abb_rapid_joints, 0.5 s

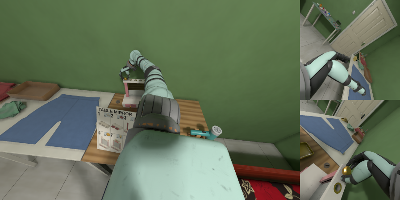R joints 11 77 7 35 128 -83 -41, 333 -751 253, 0 0 -100, 99 11 0, 29, tips 13 19 105, 18 60 105, 3 60 105. L joints -1 24 -17 141 27 -56 131, 407 108 363, 48 -88 1, -84 -46 29, 81, tips 13 10 103, 18 -89 104, 3 -89 105. Torso joints 328. Base. Head -80 45. Camera 30 -83 721, 9 -70 -71, -98 -17 5
T_ROB_R: MoveAbsJ [10.5,77.3,7.4,35.2,127.6,-82.6,-40.9], vmax, fine, tool0;
T_ROB_R: g_MoveTo 28.9;
T_ROB_R: Set_thumb [13.0,18.5,104.8];
T_ROB_R: Set_index [18.1,60.3,105.4];
T_ROB_R: Set_middle [3.1,59.7,105.3];
T_ROB_L: MoveAbsJ [-0.9,23.6,-17.2,141.1,26.6,-55.7,131.3], vmax, fine, tool0;
T_ROB_L: g_MoveTo 80.6;
T_ROB_L: Set_thumb [12.7,10.3,103.3];
T_ROB_L: Set_index [17.8,-89.0,104.3];
T_ROB_L: Set_middle [3.4,-89.5,105.3];
Set_torso [328.3];
Set_base [0.0,0.0,0.0];
Set_head [-80.0,44.5];

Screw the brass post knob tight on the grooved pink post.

T_ROB_R: MoveAbsJ [9.4,77.6,7.2,36.6,126.9,-81.0,-38.9], vmax, fine, tool0;
T_ROB_R: g_MoveTo 24.3;
T_ROB_R: Set_thumb [13.0,23.2,103.8];
T_ROB_R: Set_index [17.6,57.8,104.9];
T_ROB_R: Set_middle [3.1,58.2,104.7];
Set_base [-0.2,0.0,0.0];
Set_head [-79.9,44.5];
